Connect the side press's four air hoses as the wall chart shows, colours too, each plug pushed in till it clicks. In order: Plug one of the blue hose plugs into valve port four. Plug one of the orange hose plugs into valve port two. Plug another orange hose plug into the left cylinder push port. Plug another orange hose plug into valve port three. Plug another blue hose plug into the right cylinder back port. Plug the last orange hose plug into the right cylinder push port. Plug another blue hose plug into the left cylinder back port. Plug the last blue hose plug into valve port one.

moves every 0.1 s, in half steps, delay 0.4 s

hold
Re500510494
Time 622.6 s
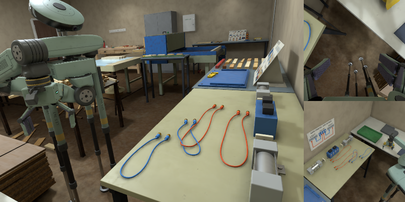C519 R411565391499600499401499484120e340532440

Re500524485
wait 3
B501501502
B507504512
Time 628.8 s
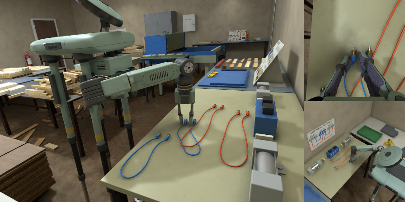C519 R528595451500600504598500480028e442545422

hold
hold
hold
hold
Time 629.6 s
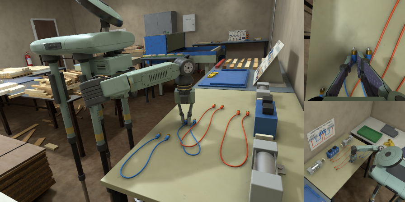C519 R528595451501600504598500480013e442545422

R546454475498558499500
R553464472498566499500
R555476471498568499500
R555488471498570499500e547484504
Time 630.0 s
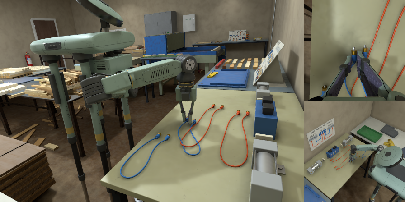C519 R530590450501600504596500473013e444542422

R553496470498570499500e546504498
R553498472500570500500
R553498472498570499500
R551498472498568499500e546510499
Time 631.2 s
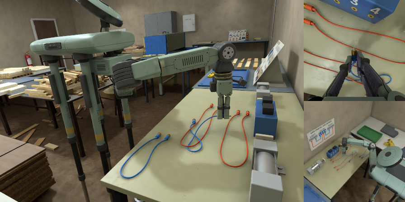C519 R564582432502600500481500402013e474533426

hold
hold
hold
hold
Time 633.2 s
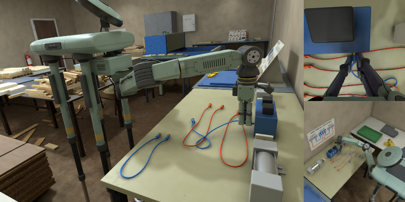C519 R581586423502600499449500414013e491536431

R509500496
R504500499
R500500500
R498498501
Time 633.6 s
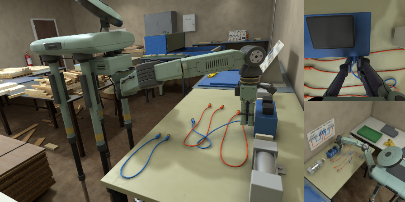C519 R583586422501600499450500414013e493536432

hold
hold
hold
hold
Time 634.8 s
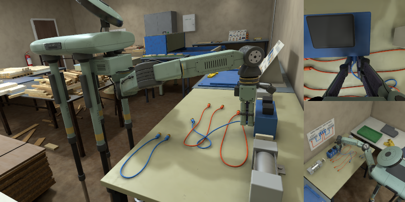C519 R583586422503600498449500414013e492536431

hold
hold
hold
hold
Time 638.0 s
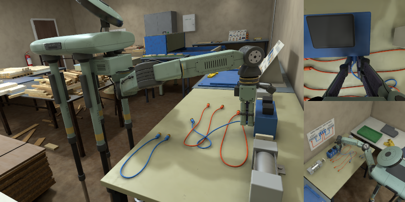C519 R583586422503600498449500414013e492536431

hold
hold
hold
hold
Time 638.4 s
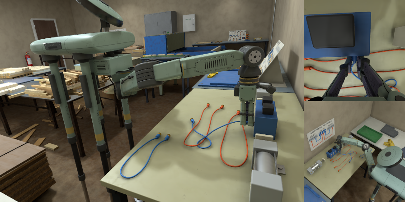C519 R583586422503600498449500414013e492536431

hold
hold
hold
hold
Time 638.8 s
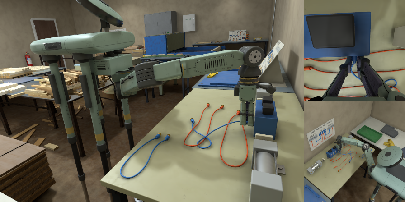C519 R583586422503600498449500414013e492536431

hold
hold
hold
hold
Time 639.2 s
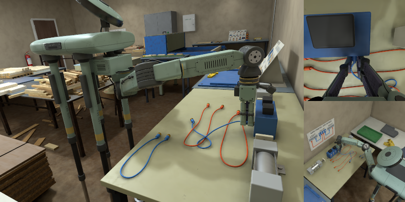C519 R583586422503600498449500414013e492536431

hold
hold
hold
R500500500500500500500
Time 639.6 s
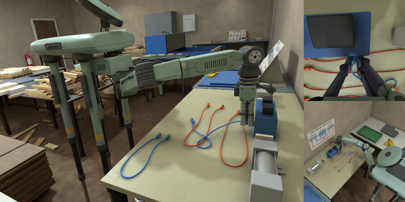C519 R583586422503600498449500414013e492536431

hold
hold
hold
R500500500500500500515
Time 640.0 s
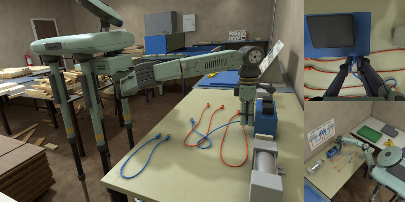C519 R583586422503600498449500414013e492536431

hold
hold
hold
hold
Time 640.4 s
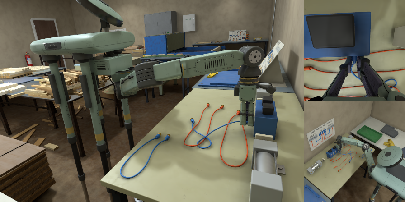C519 R583586422503600498449500414013e492536431

hold
R498496501
R493476511500496500500
R490454522500490500500
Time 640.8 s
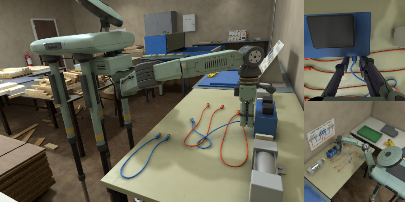C519 R583586422503600498449500414028e492536431

R496450538500470500500
R504462555501446502500
R513478563501434502500
R515490560499432502500
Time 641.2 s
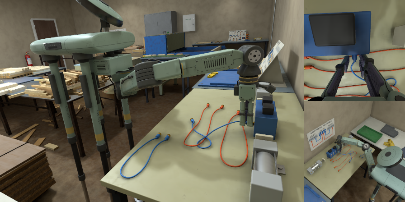C519 R582584423503600498450500413028e491535431

R516500556500432500500
R517504554502432501500
R517506552502432501500
R516510552500432500500
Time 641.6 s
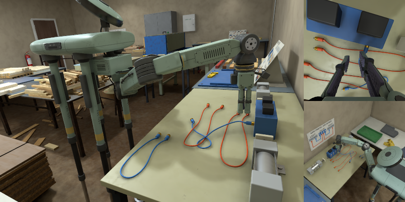C519 R583576433502600500482500402028e492532433

R517516554501432498500
R517520552502432499500
R517530552502432499500
R517536554501434498500
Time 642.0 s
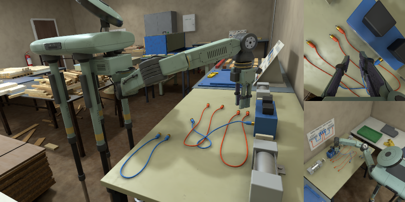C519 R586576445502600501532500405028e497534435

R513536545501450498500
R510532532500468500500
R506520518500484500500
R502508507
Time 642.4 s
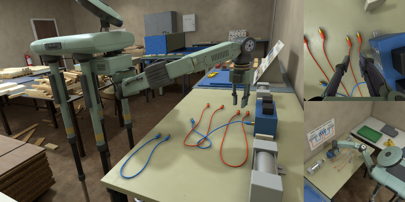C519 R590581456502600503574500433028e502538436

R500500500
hold
hold
hold
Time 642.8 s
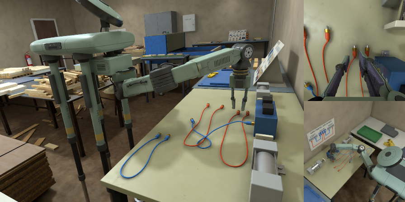C519 R592587464501600503590500456028e506542437

R500518500
R500536500
R501538498
R500528500
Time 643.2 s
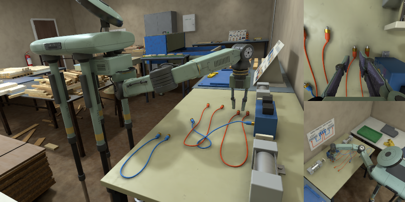C519 R592587464502600503590500456028e506542437

R500514500
R500506500
hold
hold
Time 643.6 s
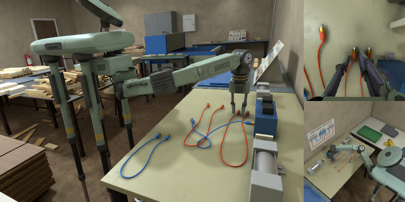C519 R592594464502600503590500456028e506545436

R500500500500500500472
hold
hold
hold
hold
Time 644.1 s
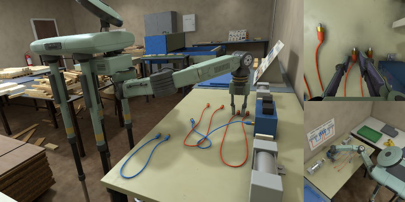C519 R592595464502600503590500456028e505546436

hold
hold
hold
hold
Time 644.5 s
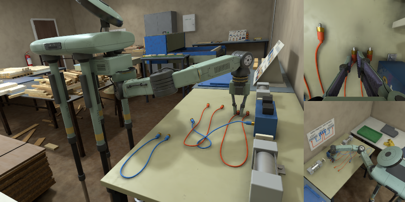C519 R592595464502600503590500456013e506546435

hold
R497480497500510500500
R496464493500524500500
R493458488499542502500
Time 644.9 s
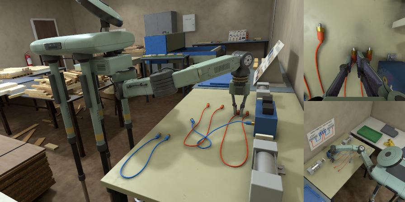C519 R592595464502600503590500456013e506546435

R491464485499558502500
R491470485499566502500
R490474483499568502500
R489480480500566500500
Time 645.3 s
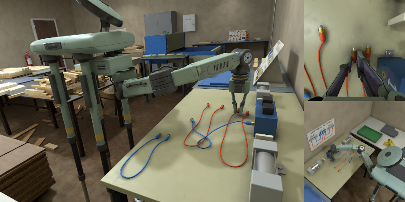C519 R592591463502600503586500449013e505544436

R487484478500568500500
R485488478500570500500
R484494475499568502500
R484498473500566500500
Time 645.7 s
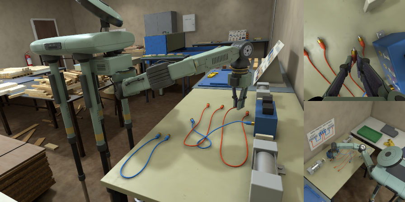C519 R590584460502600502554500416012e502538436

R487500470500568500500
R492506467500568500500
R499512465500564500500
R509518467500544500500
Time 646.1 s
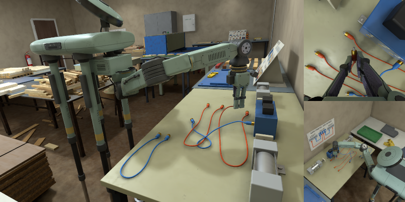C519 R587582455502600500507500400012e498534435

R517520473498520499500
R514514485498506499500
hold
hold
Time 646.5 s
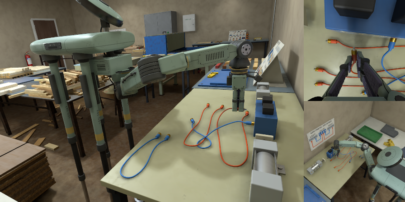C519 R585583448502600499458500409012e495532434

hold
R502500501
hold
hold
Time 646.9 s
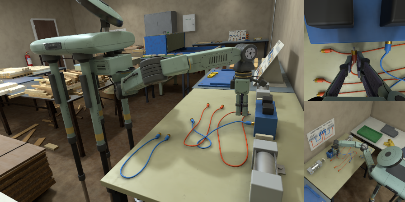C519 R587586444502600499450500413012e497533435

R502500499
R505500497
R509500496
R511500497
R510500494
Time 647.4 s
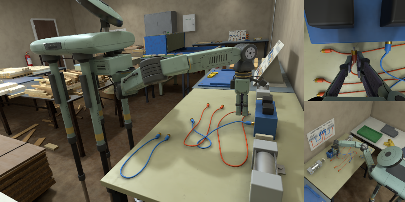C519 R587586444502600499450500413012e497533435

R510500494
R510500494
R510500494
R510500494
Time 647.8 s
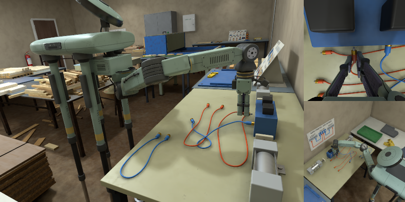C519 R589586444502600499450500413012e498534436

R512500493
R514500493
R517500492
R519500490
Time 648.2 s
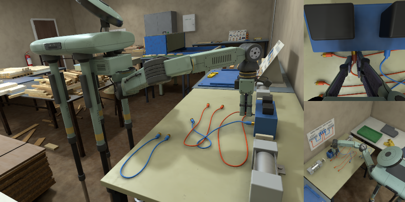C519 R591586442502600499450500413013e500534436

R520502489
R510500494
R505500497
R501500498
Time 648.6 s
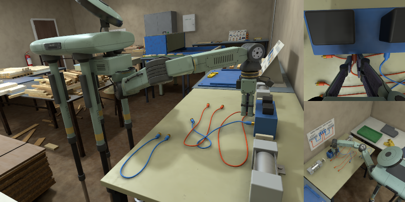C519 R592586442500600499450500413013e503535438

R498500501
hold
R498498501
hold
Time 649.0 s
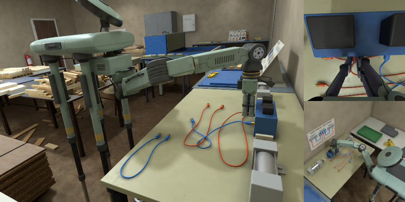C519 R593586441501600499450500413013e503535438

hold
R500500500
hold
hold
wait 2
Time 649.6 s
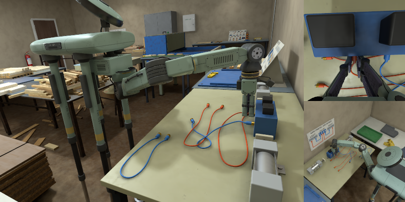C519 R593586441502600498450500413013e502535437

R498500499500500500510
R500500500500500500508
hold
R500500500
R495486505500498500500
R489464512500492500500
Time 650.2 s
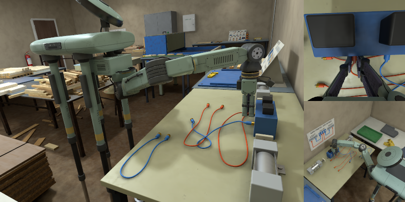C519 R593586441502600498450500413013e502535437

R489454518501474498500
R493462519499450498500
R497476520497434497500
R500482523497426497500
